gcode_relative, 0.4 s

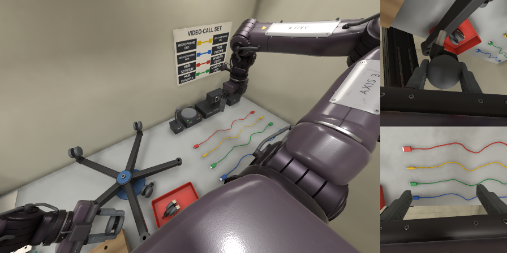R 374 -515 309, 0 0 -100, 0 -100 0, 110. L 294 101 186, -35 -59 -72, 58 -75 33, 49. Base. Camera 114 -51 686, 52 -43 -74, -63 -77 0

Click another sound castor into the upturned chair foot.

T2 G91 G1 X21.2 Y-61.6 Z1.3 A-3.1 B11.5 C10.9 S39.6
